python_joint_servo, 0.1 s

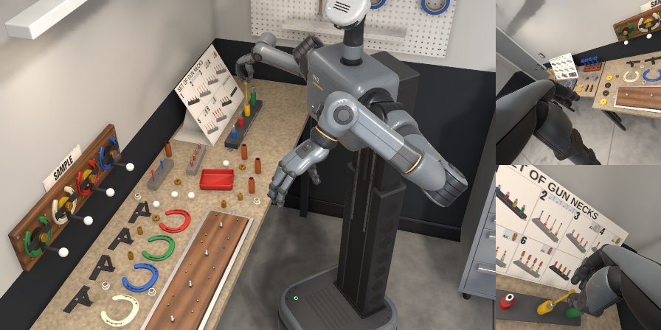R joints -45 15 58 119 36 -68 18, 82 -689 1078, 0 0 -100, 42 -91 -1, 14, tips 17 32 124, 25 63 125, 6 62 124, -13 40 66. L joints 14 85 27 123 86 -96 34, 472 381 1431, 0 0 -100, -100 0 0, 96, tips 17 13 122, 29 -106 123, 6 -107 125, -18 -107 121. Torso joints 857. Base. Camera 1005 1250 2318, -33 -71 -63, -89 45 -3
right.servo_j([-0.778, 0.260, 1.021, 2.082, 0.632, -1.193, 0.309])
right.gripper.move(0.014)
right.move_thumb(0.017, 0.032, 0.124)
right.move_index(0.025, 0.063, 0.125)
right.move_middle(0.006, 0.062, 0.124)
right.move_ring(-0.013, 0.040, 0.066)
left.servo_j([0.240, 1.479, 0.476, 2.143, 1.501, -1.684, 0.588])
left.gripper.move(0.096)
left.move_thumb(0.017, 0.013, 0.122)
left.move_index(0.029, -0.106, 0.123)
left.move_middle(0.006, -0.107, 0.125)
left.move_ring(-0.018, -0.107, 0.121)
torso.move(0.857)
base.move(0.000, 0.000, 0.000)

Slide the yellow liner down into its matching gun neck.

right.servo_j([-0.779, 0.263, 1.024, 2.086, 0.636, -1.198, 0.311])
right.gripper.move(0.006)
right.move_thumb(0.017, 0.036, 0.124)
right.move_index(0.025, 0.058, 0.125)
right.move_middle(0.006, 0.057, 0.124)
right.move_ring(-0.013, 0.040, 0.067)
left.servo_j([0.240, 1.480, 0.475, 2.142, 1.501, -1.683, 0.588])
